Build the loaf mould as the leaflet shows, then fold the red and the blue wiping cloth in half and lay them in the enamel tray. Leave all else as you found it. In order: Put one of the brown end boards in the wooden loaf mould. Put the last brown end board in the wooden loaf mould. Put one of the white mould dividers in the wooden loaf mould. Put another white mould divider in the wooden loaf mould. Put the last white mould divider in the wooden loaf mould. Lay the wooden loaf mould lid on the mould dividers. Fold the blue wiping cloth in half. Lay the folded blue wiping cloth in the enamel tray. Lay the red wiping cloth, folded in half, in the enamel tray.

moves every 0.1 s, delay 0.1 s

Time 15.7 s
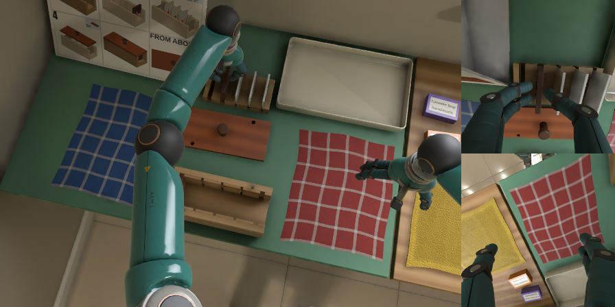C572 R589740310500600499414500550126t500425646i512574647m488574647e628673247 L497763390500600500598500479018t500518646i512483646m488483647e468701321

hold
hold
Lt500495500i500503500m500504500
Lt500494500i500504500m500505500
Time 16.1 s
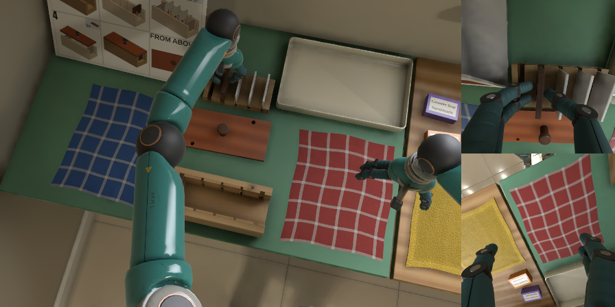C572 R589740310500600499414500550126t500425646i512574647m488574647e628673247 L497765390500600500598500479018t500518646i512483646m488483647e468702321

Lt500494500i500504500m500505500
Lt500494500i500504500m500505500
Lt500494500i500504500m500505500
Lt500499499i500502500m500501499
